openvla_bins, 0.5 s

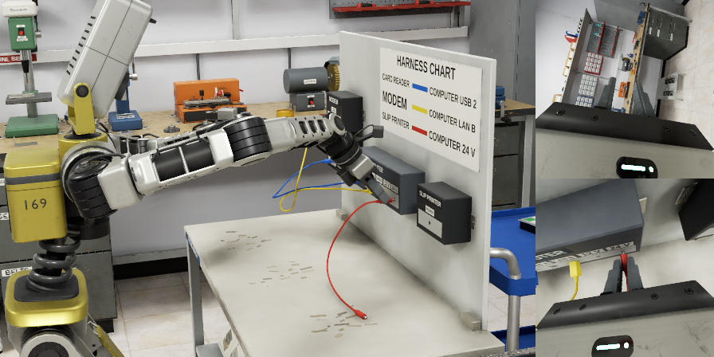R 259 41 1816, 62 71 34, 25 23 -94, 11. L -60 -154 2198, 41 -25 88, 4 97 25, 31. Base. Camera 1514, -4 -97 -25

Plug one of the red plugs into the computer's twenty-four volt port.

132 127 129 128 128 128 0 128 128 128 128 128 128 72 128 128 128
